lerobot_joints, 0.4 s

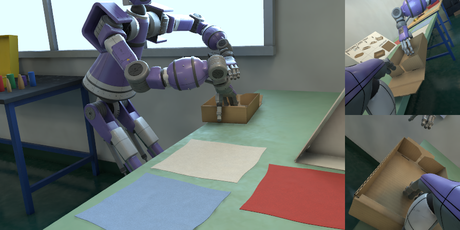R joints 76 28 -42 70 78 -86 -70, 552 -139 821, 2 -7 -100, -6 100 -7, 96, tips 15 -12 123, 21 106 124, 4 106 125, -13 107 121. L joints 98 86 -98 117 126 -22 -62, 419 240 870, 16 -24 -96, -54 79 -29, 96, tips 15 36 106, 21 -130 107, 4 -130 108, -12 -131 104. Torso joints 412. Base. Camera 1123 -1445 1228, -51 82 -27, 86 51 -8
{"right_j1.pos": 76.5, "right_j2.pos": 27.8, "right_j3.pos": -41.6, "right_j4.pos": 69.9, "right_j5.pos": 77.9, "right_j6.pos": -85.7, "right_j7.pos": -69.6, "right_grip.pos": 100, "right_thumb_x.pos": 15.2, "right_thumb_y.pos": -12.0, "right_thumb_z.pos": 122.8, "right_index_x.pos": 21.3, "right_index_y.pos": 105.8, "right_index_z.pos": 123.8, "right_middle_x.pos": 3.8, "right_middle_y.pos": 106.2, "right_middle_z.pos": 125.2, "right_ring_x.pos": -12.8, "right_ring_y.pos": 107.0, "right_ring_z.pos": 121.5, "left_j1.pos": 97.6, "left_j2.pos": 85.9, "left_j3.pos": -98.5, "left_j4.pos": 117.1, "left_j5.pos": 126.2, "left_j6.pos": -21.8, "left_j7.pos": -61.9, "left_grip.pos": 100, "left_thumb_x.pos": 15.0, "left_thumb_y.pos": 36.4, "left_thumb_z.pos": 106.4, "left_index_x.pos": 20.9, "left_index_y.pos": -130.1, "left_index_z.pos": 107.0, "left_middle_x.pos": 3.9, "left_middle_y.pos": -130.5, "left_middle_z.pos": 108.1, "left_ring_x.pos": -12.5, "left_ring_y.pos": -130.6, "left_ring_z.pos": 104.3, "t1.pos": 412.0, "forward.pos": 0.0, "left.pos": 0.0, "turn_left.pos": 0.0}

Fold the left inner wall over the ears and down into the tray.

{"right_j1.pos": 76.8, "right_j2.pos": 27.0, "right_j3.pos": -42.9, "right_j4.pos": 68.7, "right_j5.pos": 76.2, "right_j6.pos": -85.6, "right_j7.pos": -69.3, "right_grip.pos": 100, "right_thumb_x.pos": 15.1, "right_thumb_y.pos": -11.5, "right_thumb_z.pos": 123.0, "right_index_x.pos": 21.4, "right_index_y.pos": 106.2, "right_index_z.pos": 123.8, "right_middle_x.pos": 1.8, "right_middle_y.pos": 112.6, "right_middle_z.pos": 125.3, "right_ring_x.pos": -12.8, "right_ring_y.pos": 107.2, "right_ring_z.pos": 121.4, "left_j1.pos": 88.7, "left_j2.pos": 82.1, "left_j3.pos": -95.3, "left_j4.pos": 98.7, "left_j5.pos": 154.9, "left_j6.pos": -40.4, "left_j7.pos": -102.6, "left_grip.pos": 100, "left_thumb_x.pos": 15.5, "left_thumb_y.pos": 36.4, "left_thumb_z.pos": 105.5, "left_index_x.pos": 20.9, "left_index_y.pos": -130.1, "left_index_z.pos": 107.0, "left_middle_x.pos": 3.9, "left_middle_y.pos": -130.6, "left_middle_z.pos": 108.0, "left_ring_x.pos": -12.5, "left_ring_y.pos": -130.3, "left_ring_z.pos": 104.7, "t1.pos": 411.6, "forward.pos": 0.0, "left.pos": 0.1, "turn_left.pos": 0.0}
